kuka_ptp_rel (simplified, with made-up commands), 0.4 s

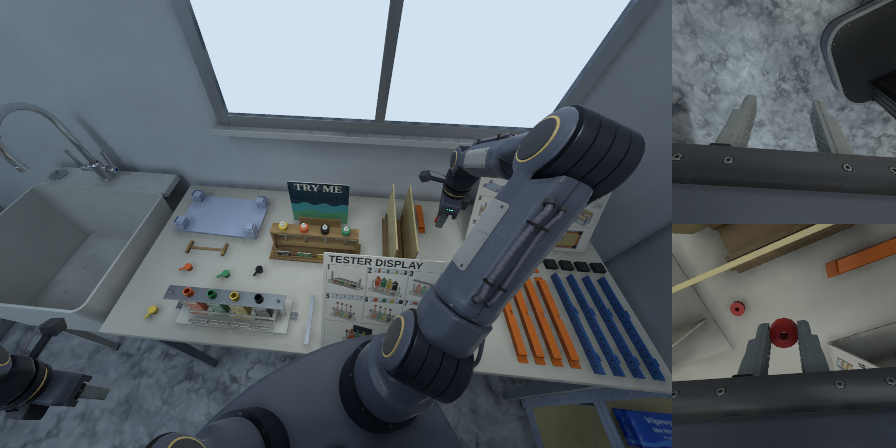R joints 46 23 2 94 -20 51 -77, 354 -531 183, 0 -1 -100, 70 -72 0, 25. L joints 21 10 -16 122 -21 39 -51, 298 401 182, 0 0 -100, -50 -86 0, 52. Torso joints 592. Base. Head -25 52. Camera 40 -32 799, 56 -26 -79, -42 -91 0

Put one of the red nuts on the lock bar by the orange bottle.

R: PTP_REL {A1 -10.77, A2 -3.18, A3 2.22, A4 8.56, A5 -4.65, A6 -0.85, A7 10.18}
R: GRIP(15.8)
L: PTP_REL {A1 -0.01, A2 -0.08, A3 0.01, A4 -0.05, A5 0.03, A6 0.13, A7 -0.04}
